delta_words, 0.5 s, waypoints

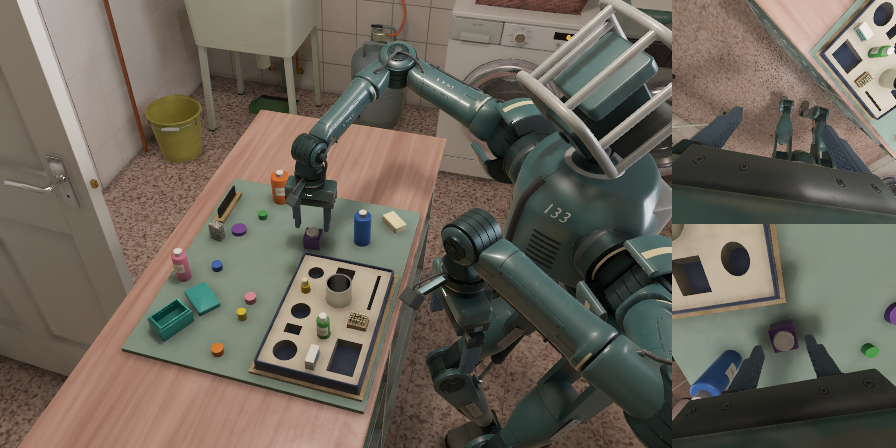R -61 946 1026, 0 100 -1, -98 0 20, 58. L 173 746 557, 0 100 0, -24 0 97, 110. Base. Camera 1024, 0 68 73, 100 1 0

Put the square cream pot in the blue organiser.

R down 24 tipaway 0 L right 0 B500500500
